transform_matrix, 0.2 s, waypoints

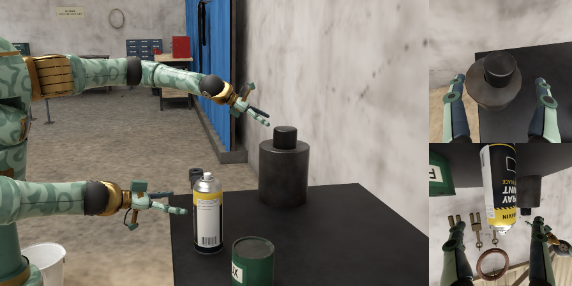R 362 220 126, 49 84 -23, -87 50 0, 83, tips 0 -50 96, 0 48 98. L 370 582 235, 75 43 -50, 50 -87 0, 83, tips 0 50 96, 0 -50 97. Camera 888 -335 478, -58 76 -28, 80 60 -1
right matrix: -0.118 -0.866 0.486 0.362 -0.198 0.500 0.843 0.220 -0.973 0.003 -0.231 0.126; gripper: 0.083; thumb: 0.000 -0.050 0.096; index: 0.000 0.048 0.098
left matrix: 0.435 0.499 0.750 0.370 0.250 -0.867 0.432 0.582 0.865 0.000 -0.502 0.235; gripper: 0.083; thumb: 0.000 0.050 0.096; index: 0.000 -0.050 0.097

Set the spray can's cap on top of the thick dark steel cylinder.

right matrix: -0.114 -0.868 0.484 0.349 -0.194 0.497 0.846 0.201 -0.974 0.003 -0.225 0.141; index: 0.000 0.049 0.096
left matrix: 0.439 0.498 0.747 0.357 0.255 -0.867 0.428 0.575 0.862 0.002 -0.508 0.252; index: 0.000 -0.049 0.097
